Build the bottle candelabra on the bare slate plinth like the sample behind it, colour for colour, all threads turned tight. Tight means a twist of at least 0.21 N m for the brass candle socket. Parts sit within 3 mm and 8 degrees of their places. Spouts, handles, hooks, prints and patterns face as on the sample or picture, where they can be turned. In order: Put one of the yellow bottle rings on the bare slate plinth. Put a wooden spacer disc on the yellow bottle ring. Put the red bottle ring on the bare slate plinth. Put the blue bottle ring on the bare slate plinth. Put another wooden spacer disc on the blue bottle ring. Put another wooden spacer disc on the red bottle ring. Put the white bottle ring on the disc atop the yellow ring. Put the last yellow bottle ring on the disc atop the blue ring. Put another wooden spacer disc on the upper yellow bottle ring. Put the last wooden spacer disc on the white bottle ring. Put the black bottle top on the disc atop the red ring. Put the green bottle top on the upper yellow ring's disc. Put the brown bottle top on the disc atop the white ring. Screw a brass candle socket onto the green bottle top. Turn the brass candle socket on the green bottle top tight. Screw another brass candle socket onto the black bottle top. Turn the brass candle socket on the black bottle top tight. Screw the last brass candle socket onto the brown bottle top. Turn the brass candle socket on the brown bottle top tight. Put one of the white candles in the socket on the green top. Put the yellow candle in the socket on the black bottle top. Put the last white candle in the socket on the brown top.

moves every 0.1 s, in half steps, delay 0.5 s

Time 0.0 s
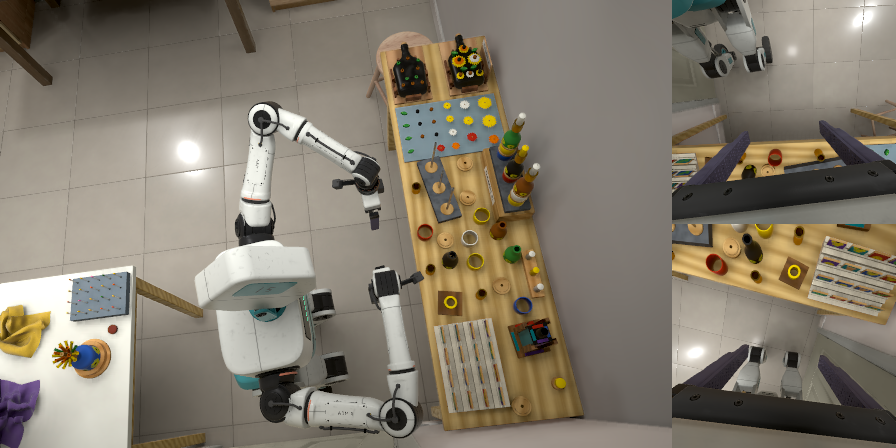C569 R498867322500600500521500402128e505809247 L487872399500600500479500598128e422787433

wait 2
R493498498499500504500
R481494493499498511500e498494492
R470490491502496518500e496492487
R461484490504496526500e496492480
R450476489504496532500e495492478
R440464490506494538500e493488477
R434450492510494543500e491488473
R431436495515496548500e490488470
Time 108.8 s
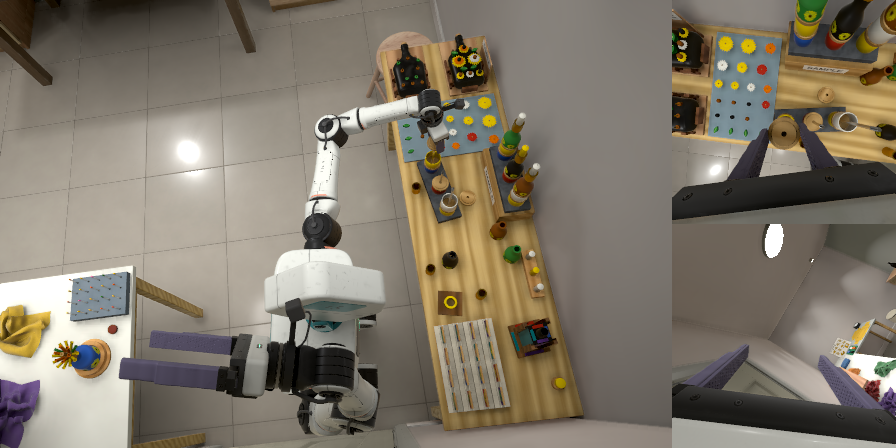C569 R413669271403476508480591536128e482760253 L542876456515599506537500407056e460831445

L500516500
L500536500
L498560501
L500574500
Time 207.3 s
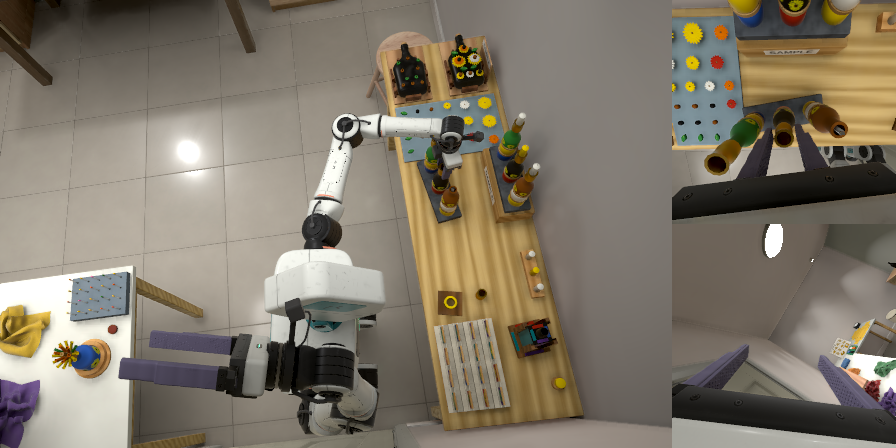C569 R413669271403476508480591536128e482760253 L548884435500600500543500410041e474826443

L500500500500394500500e502496499
L500500500500392500500
L500500500500392500500
L500500500498392501500
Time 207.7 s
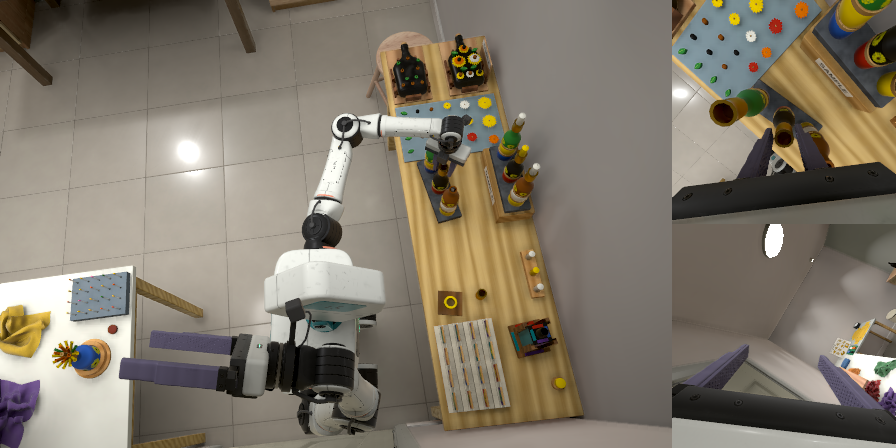C569 R413669271403476508480591536128e482760253 L548884435500600500595500468041e473826443

L500500500498400501500
L500500500500438500500
L500500500501478502500
hold
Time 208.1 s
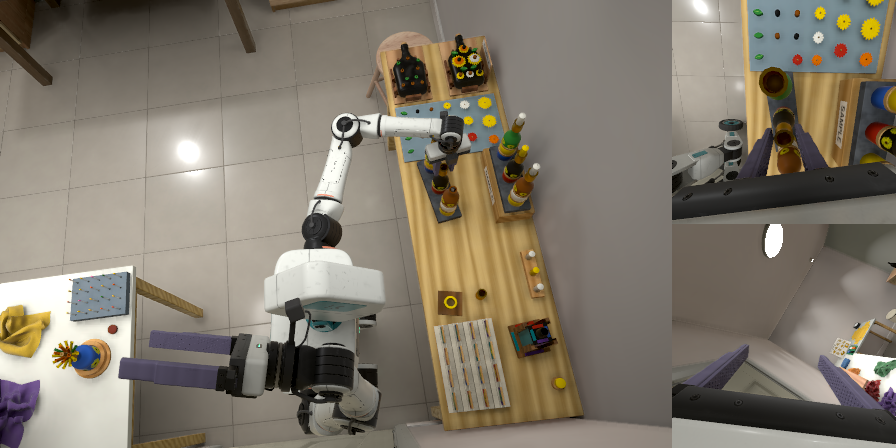C569 R413669271403476508480591536128e483760253 L548884435501600500588499547041e473826443

L500500500500500500460
hold
hold
hold
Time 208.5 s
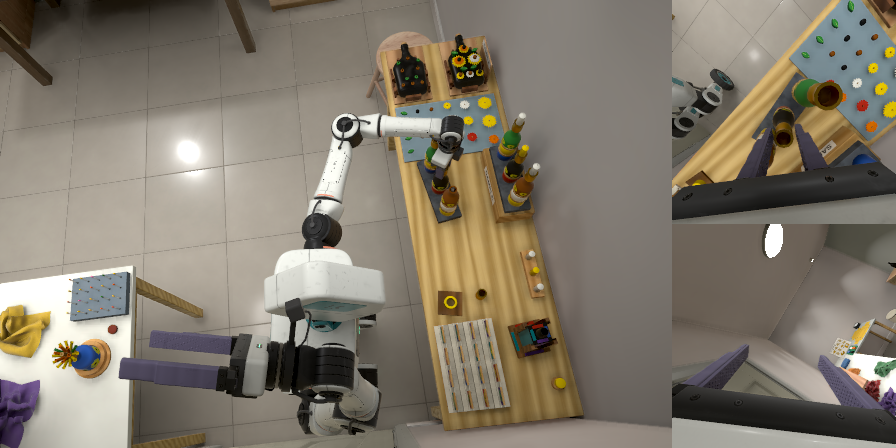C569 R413669271403476508480591536128e483760253 L548884435500600500548500588041e474826443

hold
hold
L500500500500508500500
L500500500500546500500e497494499
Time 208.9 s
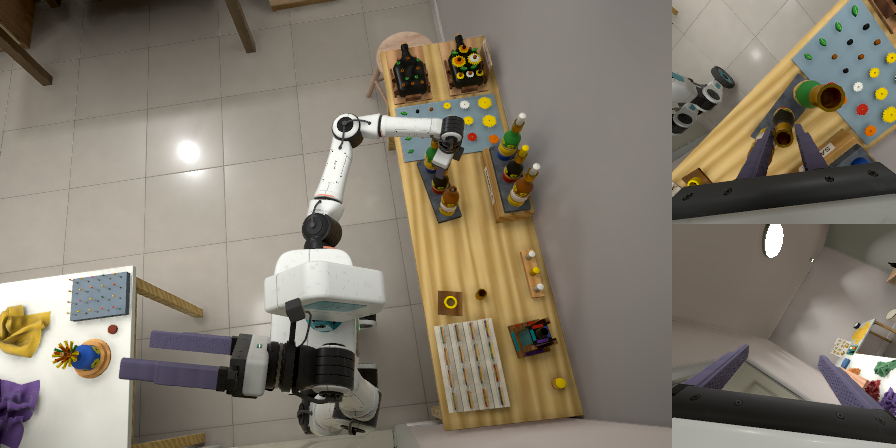C569 R413669271403476508480591536128e483760253 L548884435500600500548500588041e474826443

L500500500500586500500
L500500500500604500500
L500500500500606500500
L500500500500606500500
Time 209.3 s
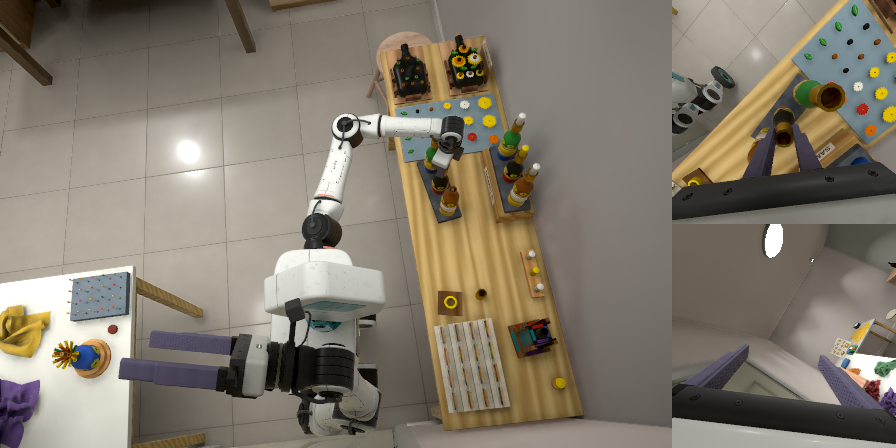C569 R413669271403476508480591536128e483760253 L548884435500600500548500587031e474826443

L500500500500608500500
L500500500500608500500
L500500500500608500500e496494499
L500500500500608500500
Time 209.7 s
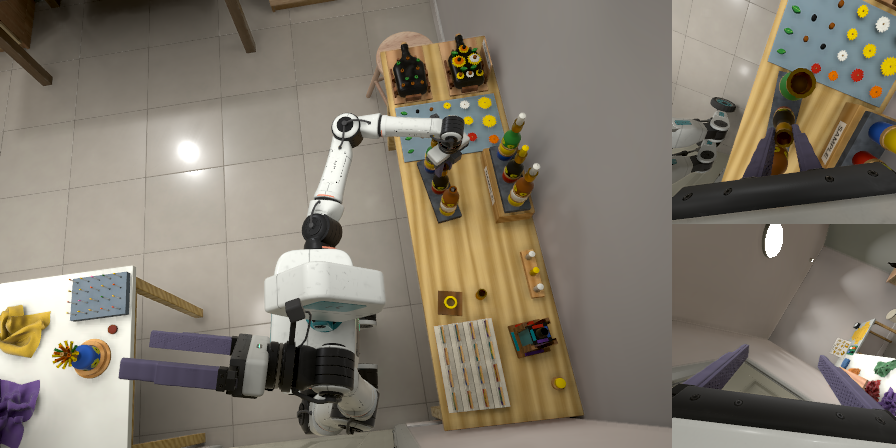C569 R413669271403476508480591536128e482760253 L548884435500600500591500542031e474826443

L500500500500608500500
L500500500500606500500
L500500500500606500500
L500500500500608500500
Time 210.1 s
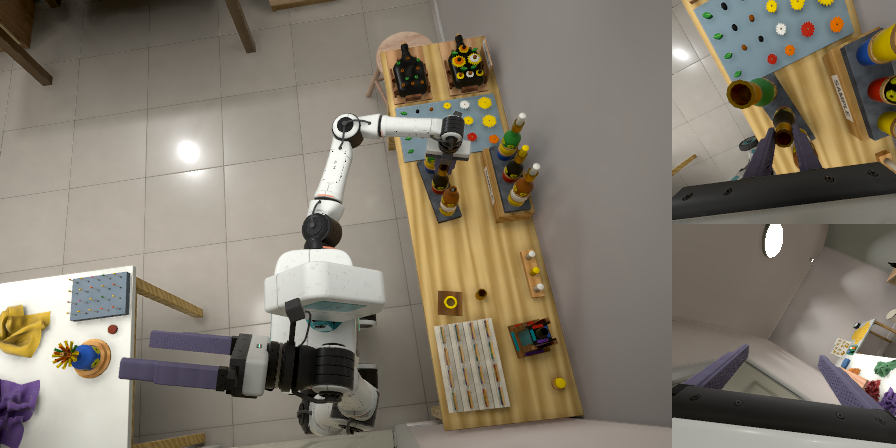C569 R413669271403476508480591536128e482760253 L548884435500600500593500464031e474826443

L500500500500608500500
L500500500500608500500
L500500500500608500500e500496500
L500500500500608500500
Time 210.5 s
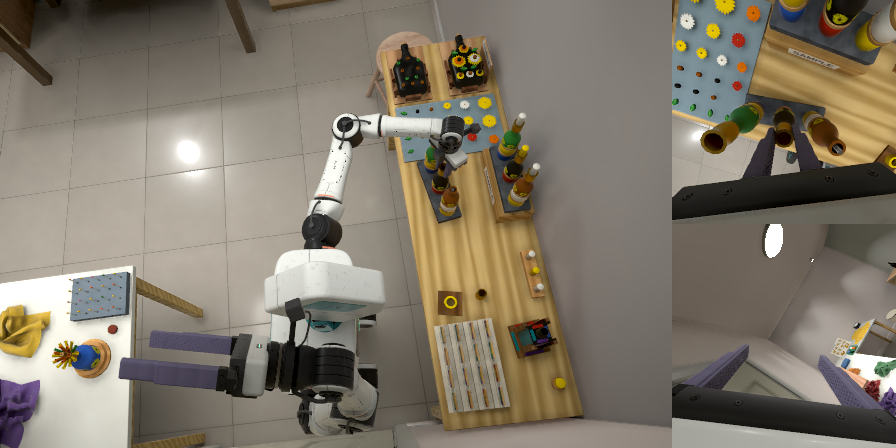C569 R413669271403476508480591536128e481760253 L548884435500600500539500408031e474826443

L500500500500608500500
L500500500500606500500
L500500500500606500500
L500500500500608500500
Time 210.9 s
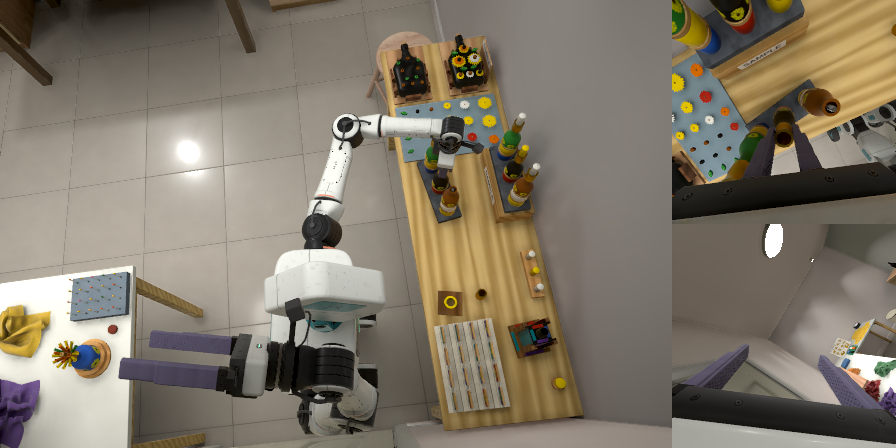C569 R413669271403476508480591536128e482760253 L548884435500600500459500409031e474826443

L500500500500608500500e497492499
L500500500500608500500
L500500500500608500500
L500500500500608500500
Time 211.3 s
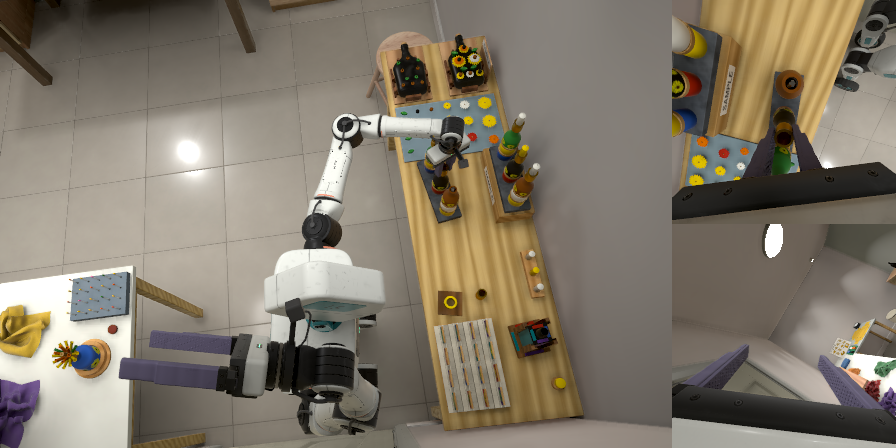C569 R413669271403476508480591536128e482760253 L548884435500600500406500466031e474826443

L500500500500608500500
L500500500500608500500
L500500500500600500500
L500500500500562500500
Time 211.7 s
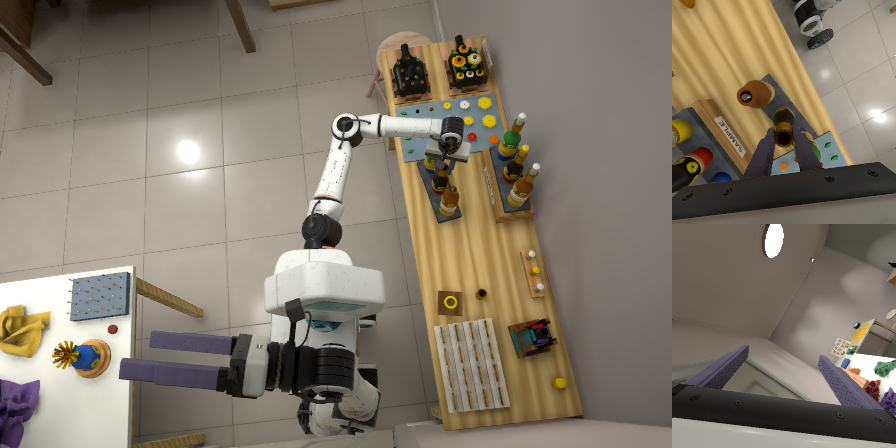C569 R413669271403476508480591536128e482760253 L548884435500600500411500545031e473826443

L500500500500522500500
hold
hold
L500500500500500500510
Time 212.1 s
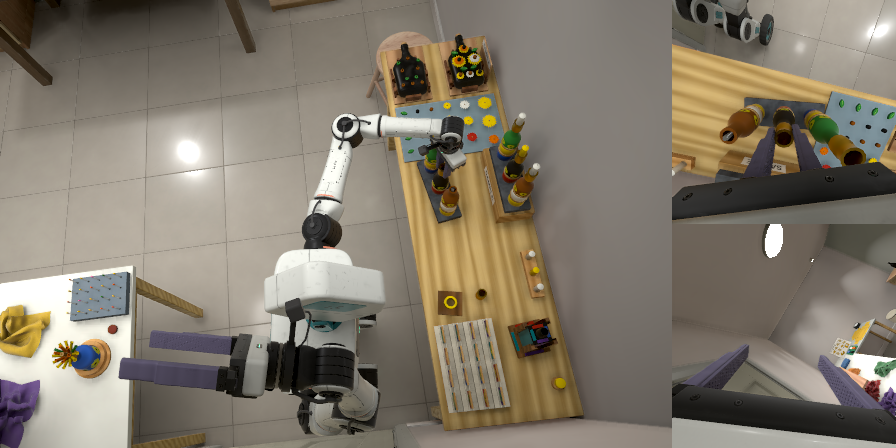C569 R413669271403476508480591536128e482760253 L548884435500600500461500592031e474826443

L500500500500500500509
hold
hold
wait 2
L500500500500492500500
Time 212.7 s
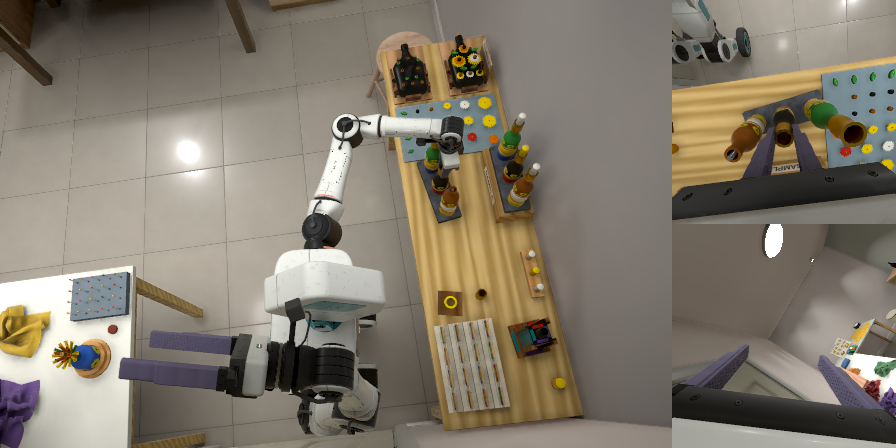C569 R413669271403476508480591536128e482760253 L548884435500600500488500599031e474826443

L500500500500454500500
L500500500500414500500
L500500500500398500500e502496499
L500500500500394500500
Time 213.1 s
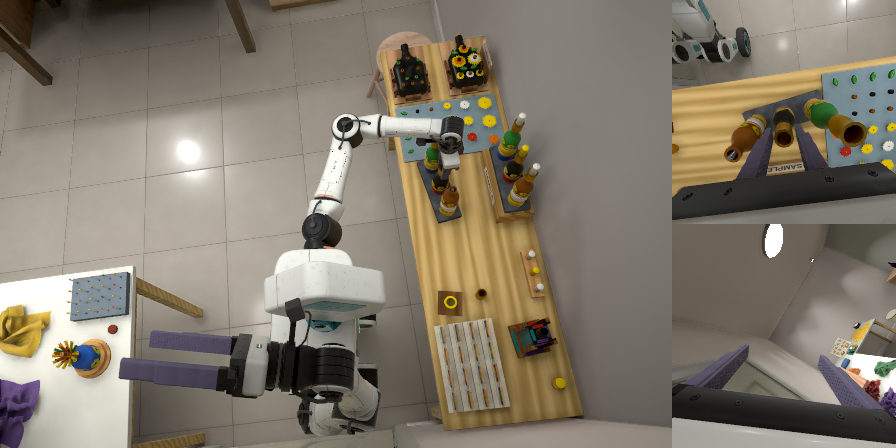C569 R413669271403476508480591536128e482760253 L548884435500600500488500599041e474826443

L500500500500392500500
L500502500500392500500
L501500502500392500500
L500500500500392500500e497494499
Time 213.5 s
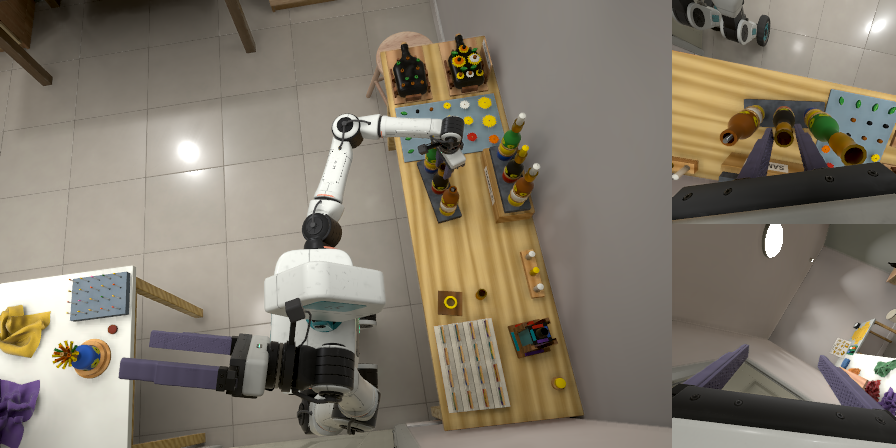C569 R413669271403476508480591536128e482760253 L548885435500600500440500580040e474826443

L500500500500394500500
L500498500499394498500
L500500500500392500500
L500500500500392500500
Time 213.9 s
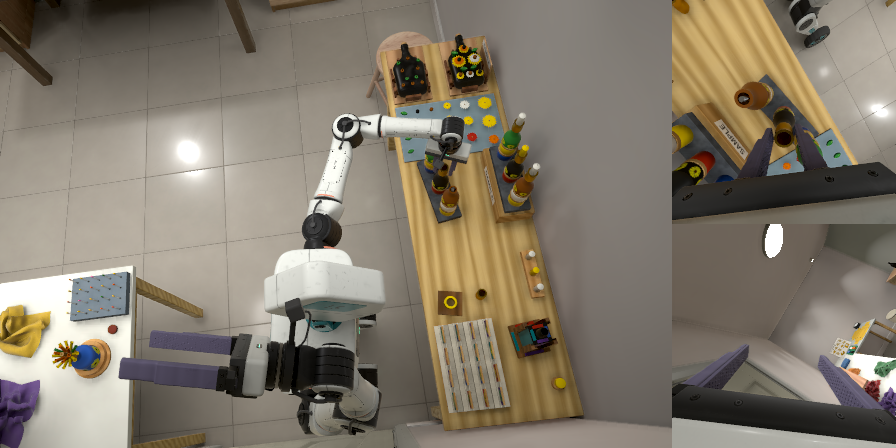C569 R413669271403476508480591536128e483760253 L548884435500600500401500511040e474826443

L500500500500394500500
L500500500500394500500
L500500500500392500500e496494499
L500500500500392500500
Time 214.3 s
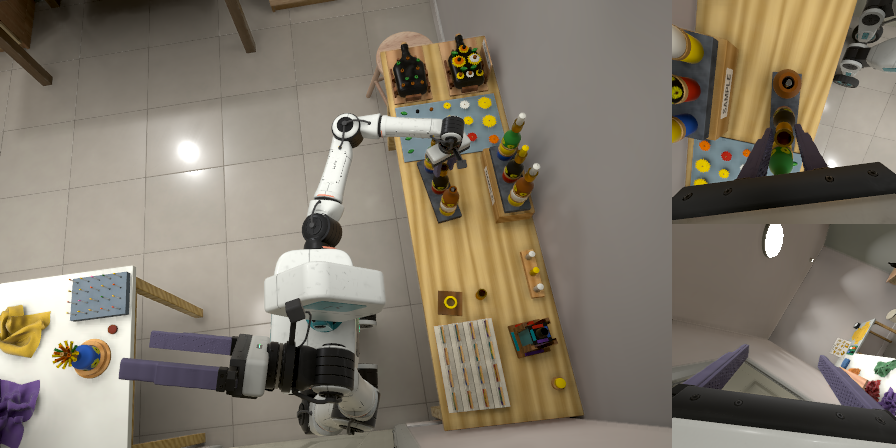C569 R413669271403476508480591536128e482760253 L548884435500600500423500436040e474826443

L500500500500392500500
L500500500500392500500
L500500500500392500500
L500500500500394500500
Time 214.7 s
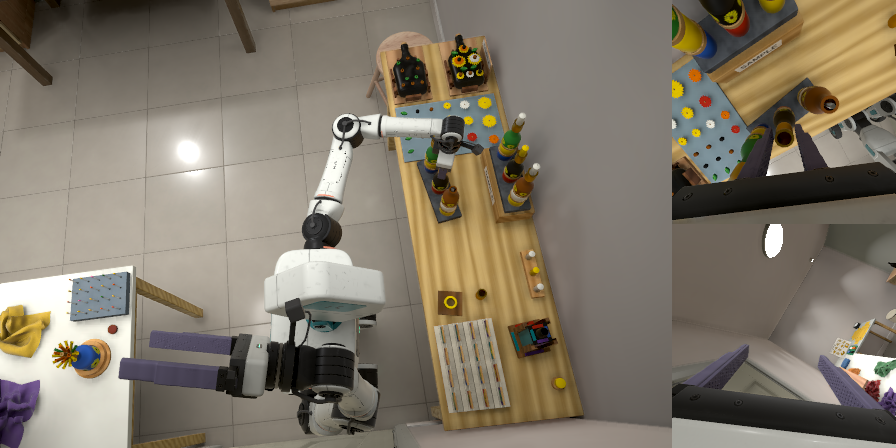C569 R413669271403476508480591536128e482760253 L548885435500600500493500400040e474826443

L500500500500394500500
L500500500500392500500e500496500
L500500500500392500500
L500500500500394500500
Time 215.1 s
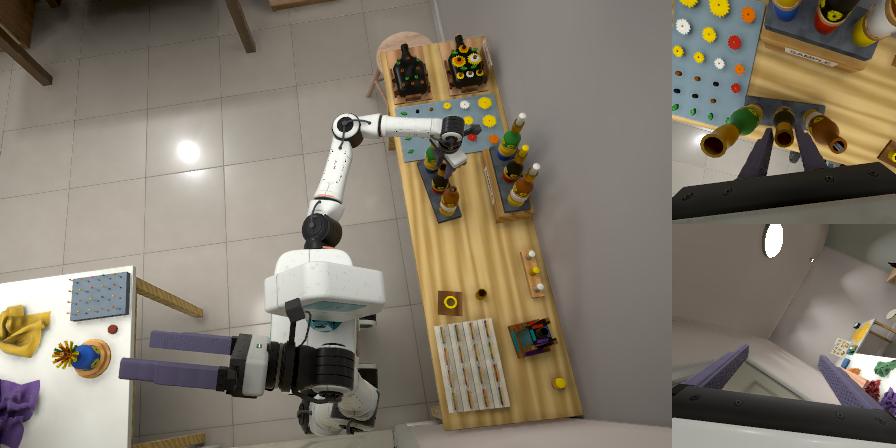C569 R413669271403476508480591536128e482760253 L548884435500600500568500427040e474826443

L500502500500394500500
L500500500500392500500
L500500500500392500500
L500500500501400502500e501490497
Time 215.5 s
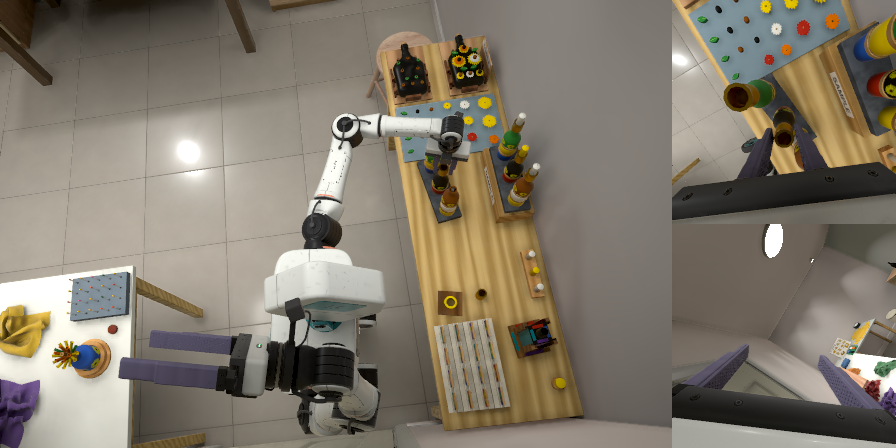C569 R413669271403476508480591536128e483759253 L548884435500600500600500498040e473826443

L500500500501438502500
L502498499500478500500
hold
L500500500500500500460
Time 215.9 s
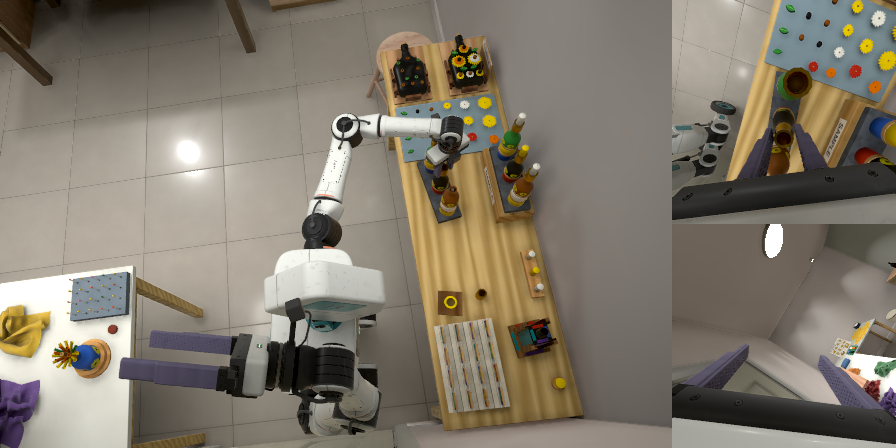C569 R413669271403476508480591536128e483760253 L548884435501600500570500571040e473826443

hold
hold
hold
hold
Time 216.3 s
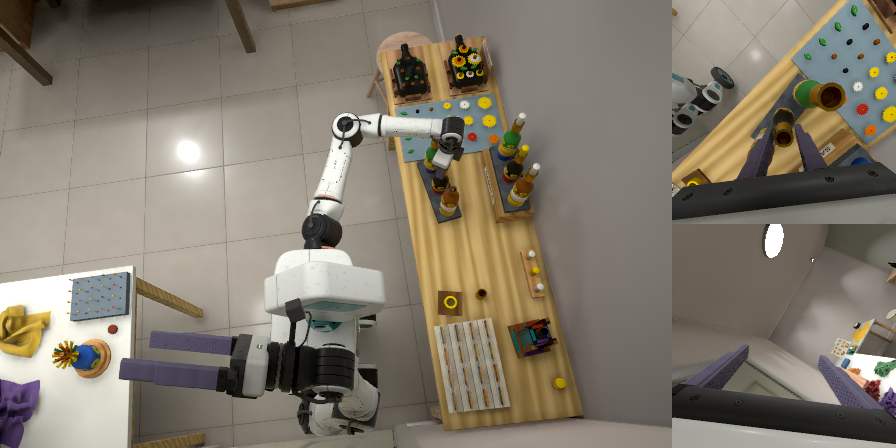C569 R413669271403476508480591536128e482760253 L548885435500600500548500588040e474825443

hold
L500500500500508500500
L500500500500546500500
L500500500500584500500
L500500500500602500500
L500500500500608500500
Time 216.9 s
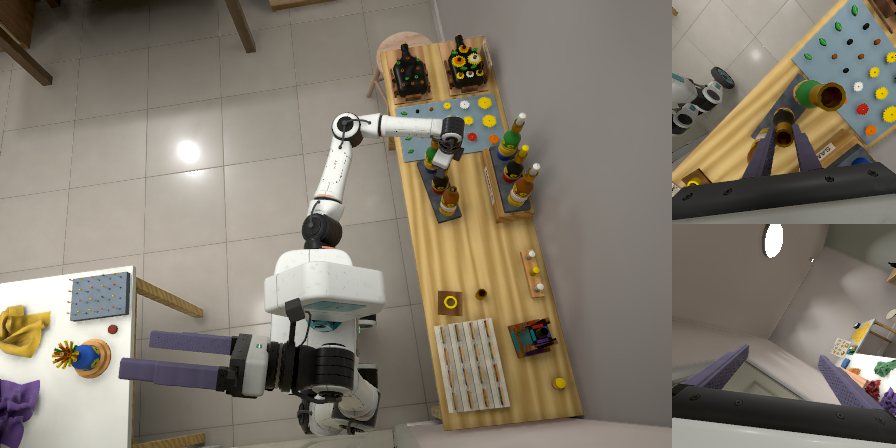C569 R413669271403476508480591536128e482760253 L548884435500600500548500588031e474825443

L500500500500608500500
L500500500500608500500
L500500500500608500500
L500500500500606500500
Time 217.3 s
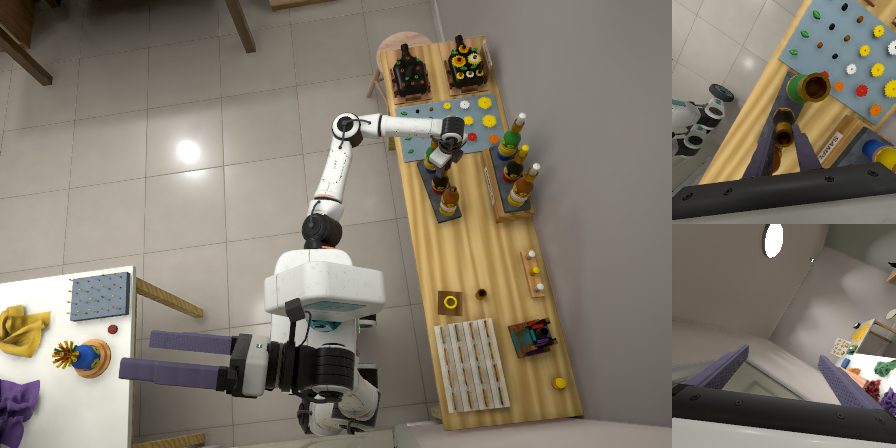C569 R413669271403476508480591536128e482760253 L548885435500600500574500567031e474825443

L500500500500606500500e502496499
L500500500500608500500
L500500500500608500500
L500500500500608500500
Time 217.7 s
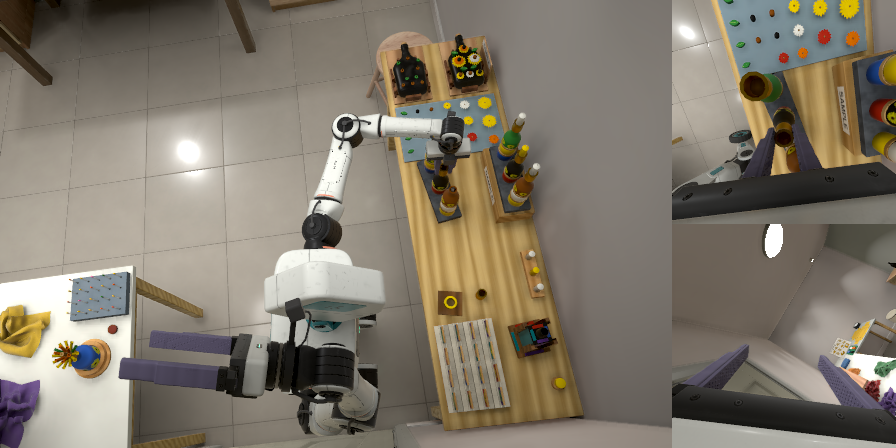C569 R413669271403476508480591536128e482760253 L548885435500600500600500493031e474826443

L500500500500608500500
L500500500500608500500e497494499
L500500500500608500500
L500500500500608500500
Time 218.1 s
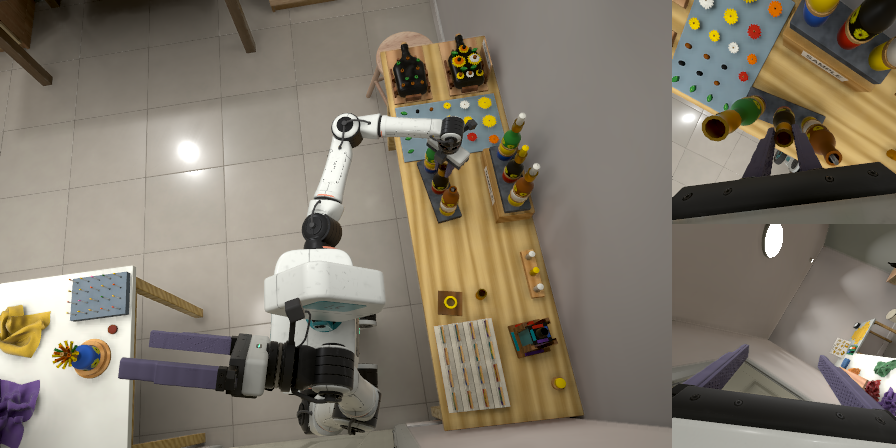C569 R413669271403476508480591536128e482760253 L548885435500600500564500423031e473826443

L500500500500606500500
L500500500500606500500
L500500500500608500500
L500500500500608500500
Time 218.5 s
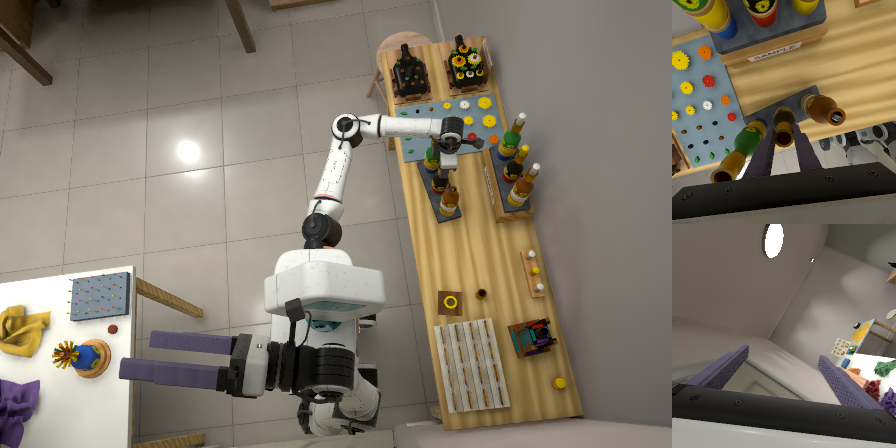C569 R413669271403476508480591536128e482760253 L548885435500600500489500401031e473826443

L500500500500608500500
L500500500500608500500e502496499
L500500500500608500500
L500500500500608500500
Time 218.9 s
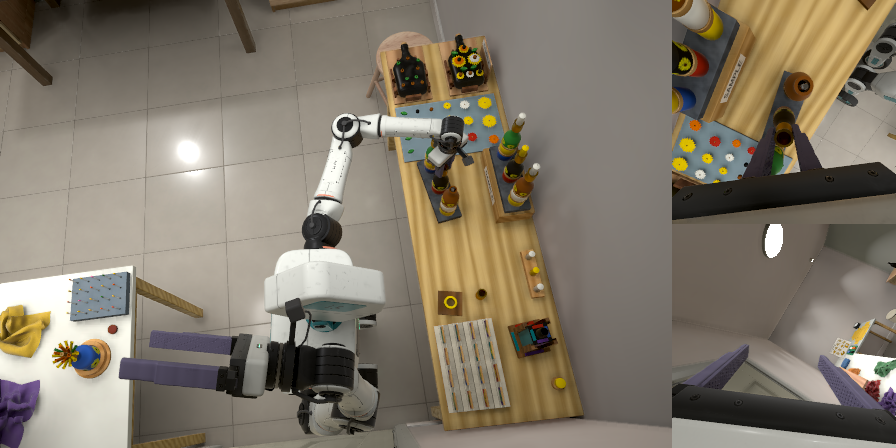C569 R413669271403476508480591536128e482760253 L548885435500600500415500448031e473826443

L500500500500606500500
L500500500500606500500
L500500500500608500500
L500500500500600500500e497494499
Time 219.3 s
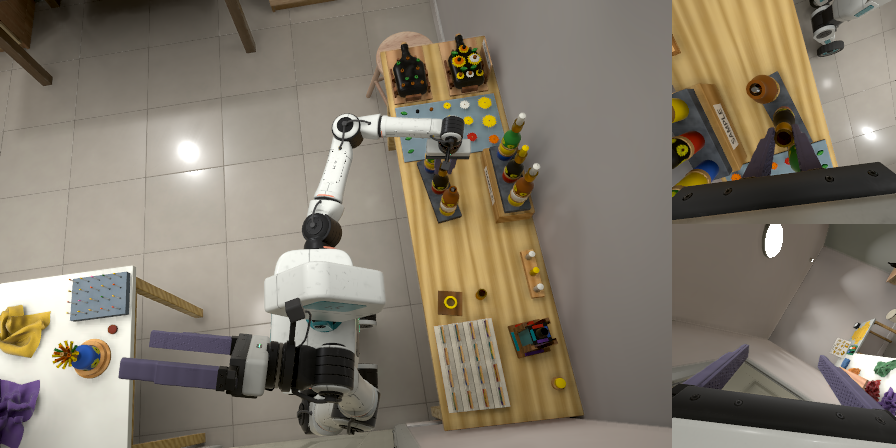C569 R413669271403476508480591536128e482760253 L548885435500600500403500526031e474826443

L500500500500562500500
L500500500500522500500
hold
hold
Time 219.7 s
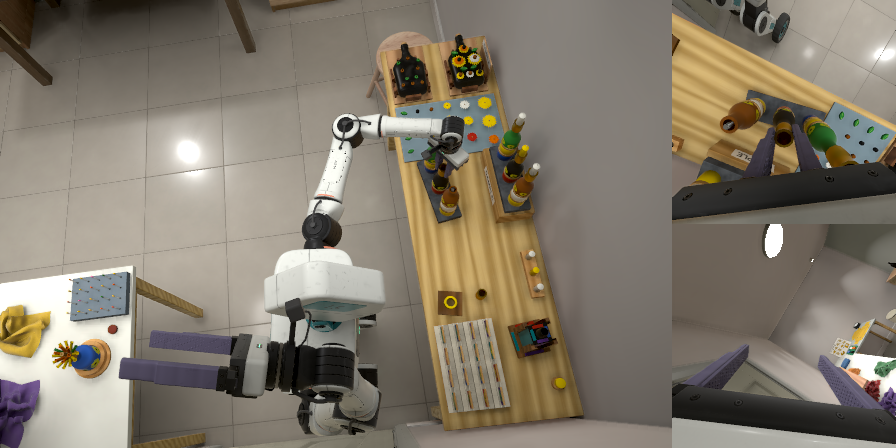C569 R413669271403476508480591536128e482760253 L548885435500600500452500588031e474827443

L500500500500500500510
L500500500500500500509
hold
hold
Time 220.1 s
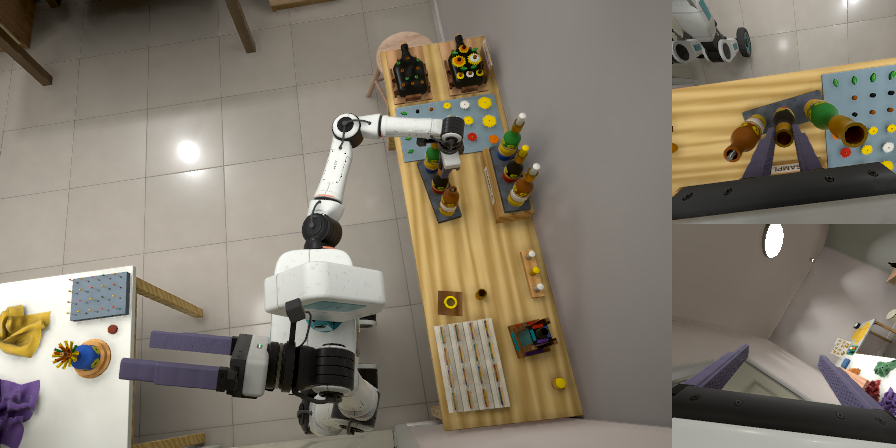C569 R413669271403476508480591536128e482760253 L548885435500600500488500599031e474826443

L500500500500494500500
L500500500500456500500
L500500500500414500500
L500500500500396500500
L500500500500394500500
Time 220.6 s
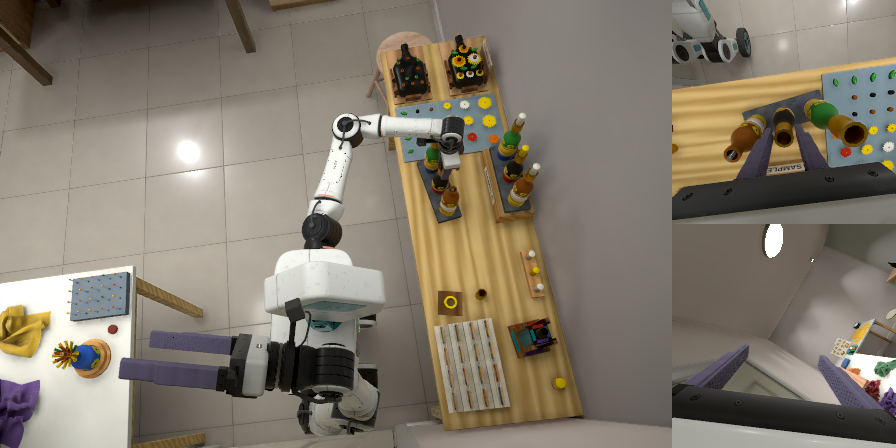C569 R413669271403476508480591536128e482760253 L548885435500600500488500599041e474826443

L500500500500392500500
L500500500500392500500
L498500501500392500500e500496500
L498500501500392500500
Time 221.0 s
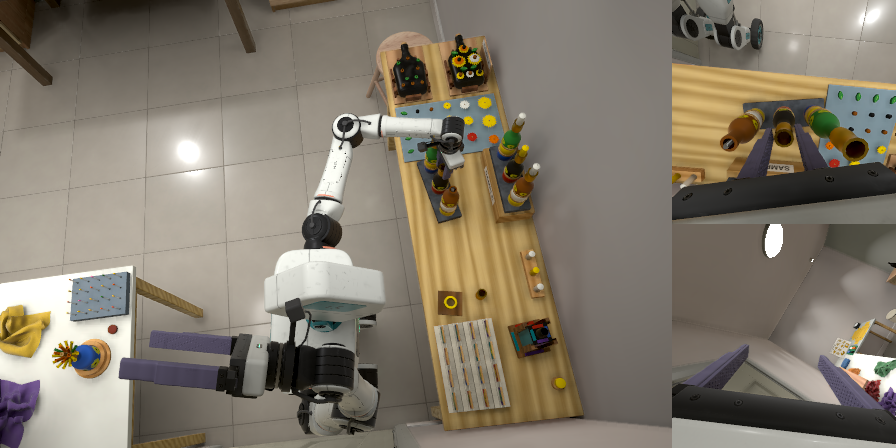C569 R413669271403476508480591536128e482760253 L548885435500600500448500585040e474826443

L500500500500394500500
L500500500500394500500
L502500499500392500500
L500500500500392500500
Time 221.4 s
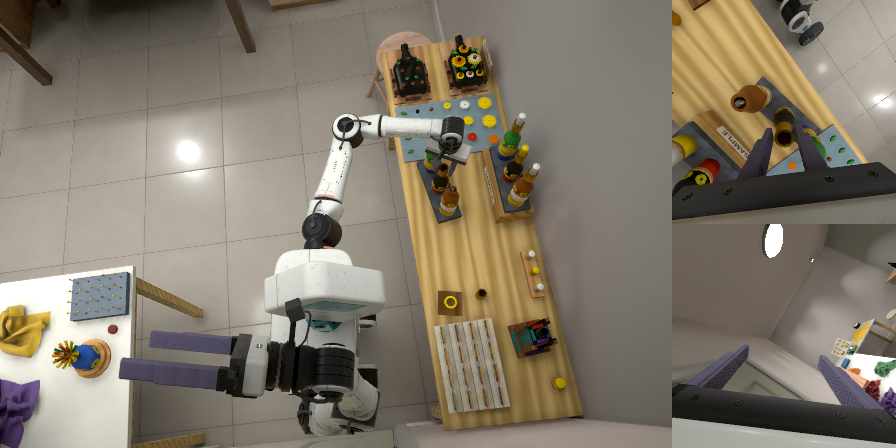C569 R413669271403476508480591536128e482760253 L548885435500600500405500531040e474826443

L500500500500394500500e497492499
L500500500500394500500
L500498500502392499500
L500500500500392500500
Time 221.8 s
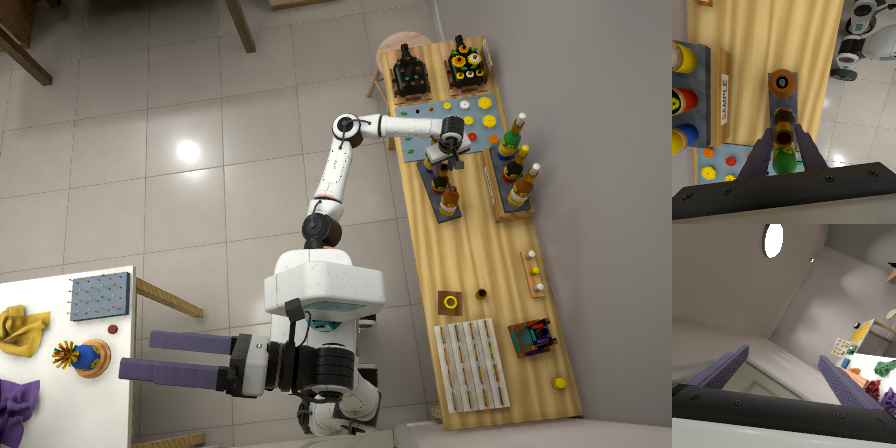C569 R413669271403476508480591536128e483760253 L548885435500600500412500453040e474826443

L500500500500392500500
L500500500500392500500
L500500500500394500500
L500500500500394500500
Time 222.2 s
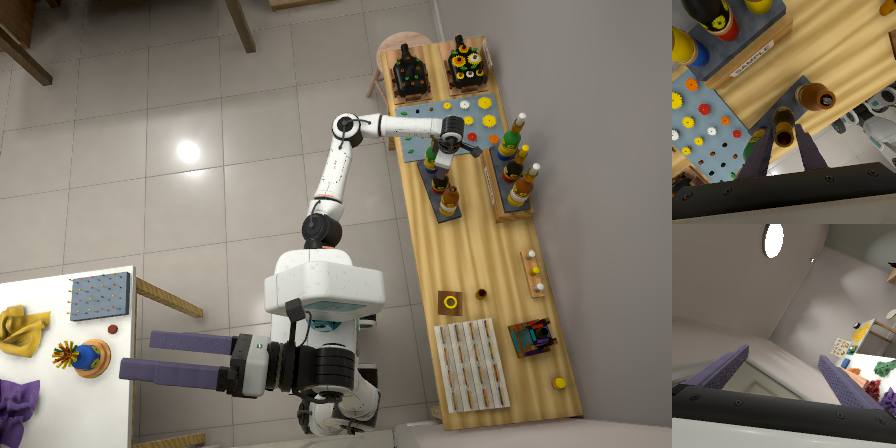C569 R413669271403476508480591536128e482760253 L548885435500600500483500401040e474825443

L500500500500392500500
L500500500500392500500e502496499
L500502500500392500500
L500500500500394500500
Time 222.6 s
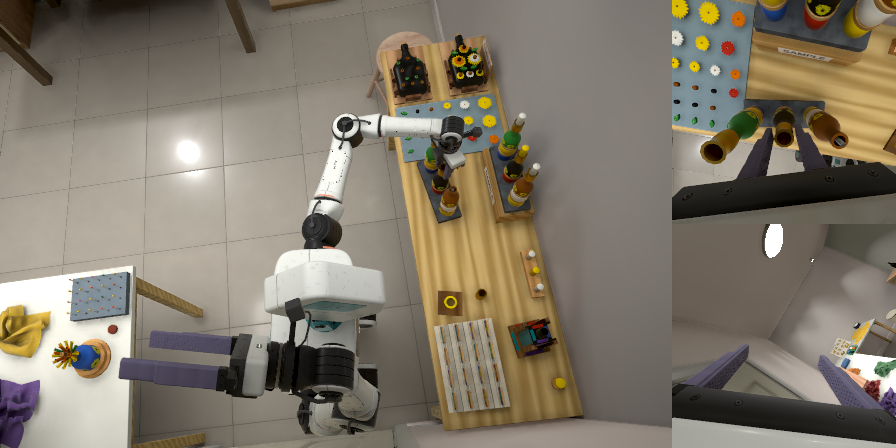C569 R413669271403476508480591536128e482760253 L548885435500600500560500420040e474826443

L500500500500394500500
L500500500500392500500
L500500500500392500500e504496499
L500500500500400500500
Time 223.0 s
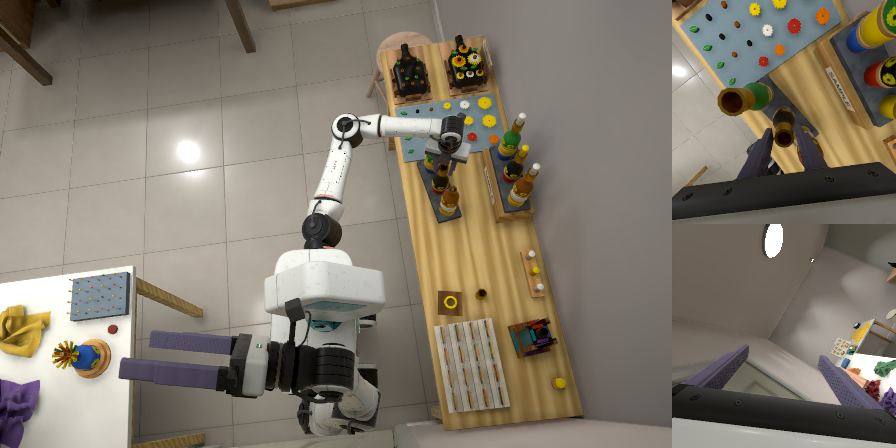C569 R413669271403476508480591536128e482760253 L548885435500600500598500478040e473826443

L500498500500438500500
L500500500498478501500
hold
L500500500500500500460
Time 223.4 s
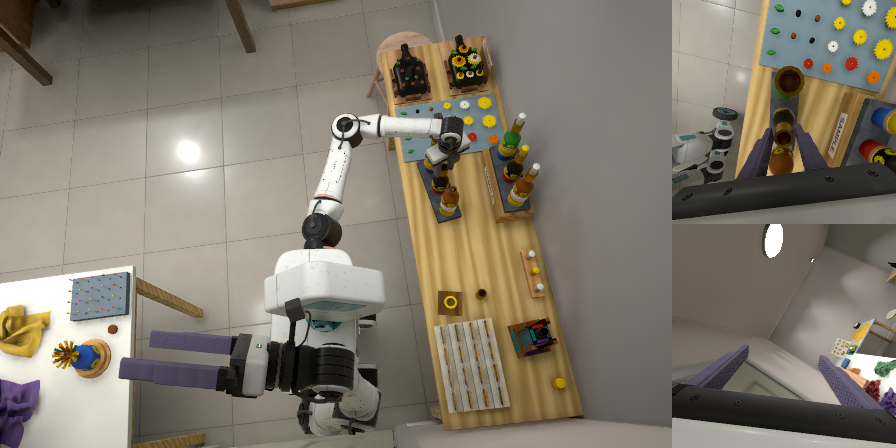C569 R413669271403476508480591536128e482760253 L548885435500600500577500564040e473826443

hold
hold
hold
hold
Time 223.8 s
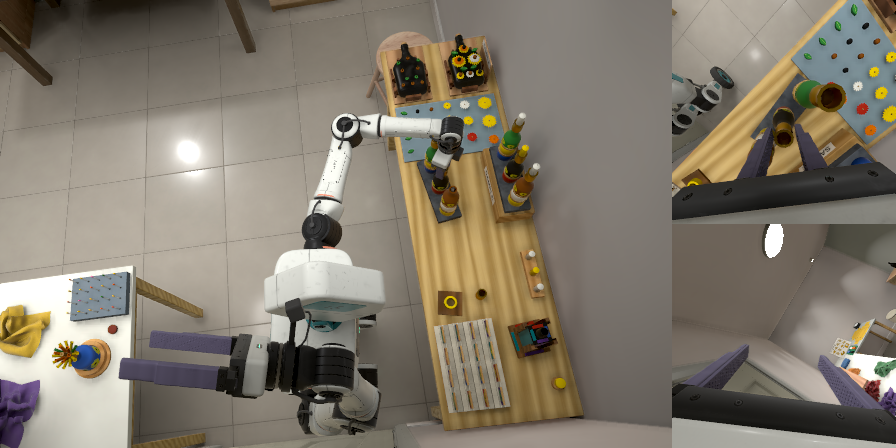C569 R413669271403476508480591536128e482760253 L548885435500600500548500588040e473826443

hold
L500500500500508500500
L500500500500546500500
L500500500500586500500
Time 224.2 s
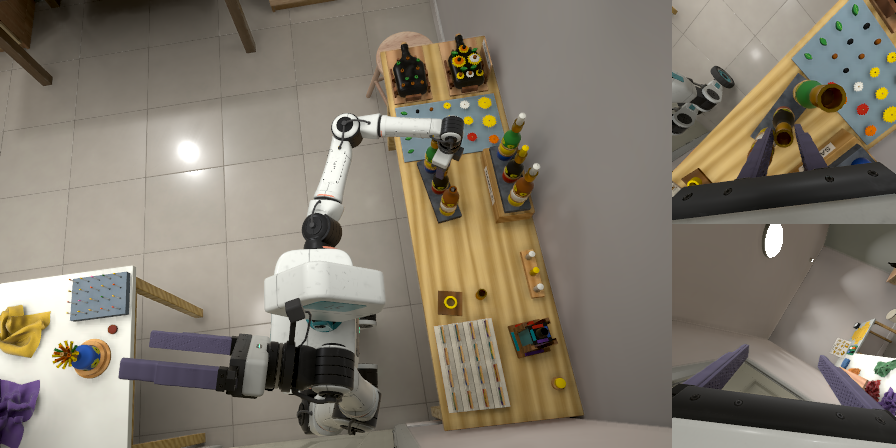C569 R413669271403476508480591536128e482760253 L548885435500600500548500588031e473826443

L500502500500604500500
L500502500500606500500e497494499
L500502500500606500500
L500502500500608500500
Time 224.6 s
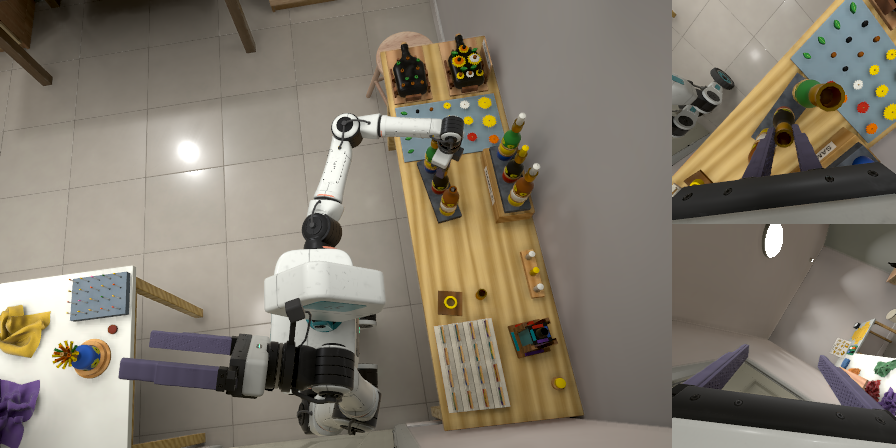C569 R413669271403476508480591536128e482760253 L548885435500600500560500580031e473826443

L500502500500608500500
L500502500500608500500
L500502500500608500500
L500502500500608500500
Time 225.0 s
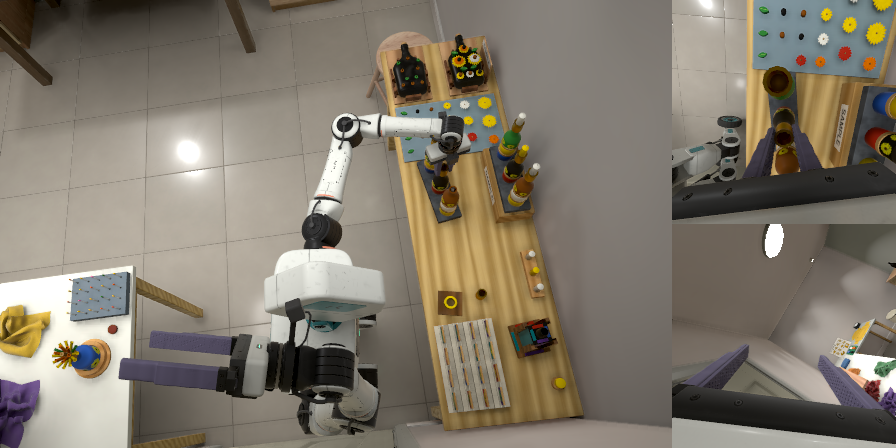C569 R413669271403476508480591536128e482760253 L548885435500600500599500514031e474825443

L500502500500606500500
L500502500500606500500e494496500
L500502500500608500500
L500502500500608500500
